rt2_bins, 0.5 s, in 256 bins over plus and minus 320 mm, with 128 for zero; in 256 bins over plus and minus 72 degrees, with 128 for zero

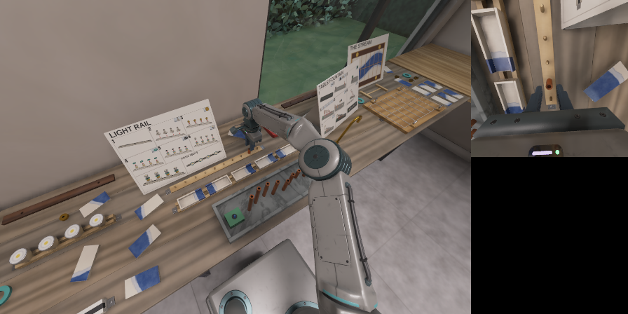R 287 643 65, 0 -1 -100, 0 100 -1, 29. Base. Head 60 54. Camera -40 214 717, 29 51 -81, 87 -50 0

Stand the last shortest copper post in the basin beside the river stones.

0 128 128 112 128 128 128 188 128 128 128 128 128
